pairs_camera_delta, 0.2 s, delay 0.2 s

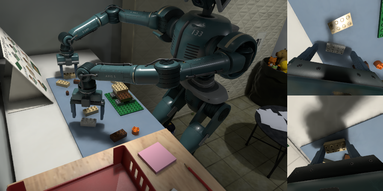R -422 -120 1241, -11 82 56, 92 -13 37, 62. L -235 85 926, -12 83 55, 99 8 8, 104. Base. Camera 659, 11 -83 -55

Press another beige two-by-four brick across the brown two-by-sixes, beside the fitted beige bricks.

R: position x=+36 y=-20 z=-36 rotation rx=+0.1 ry=-1.1 rz=-0.6 grip=-10 | L: position x=+0 y=+0 z=+0
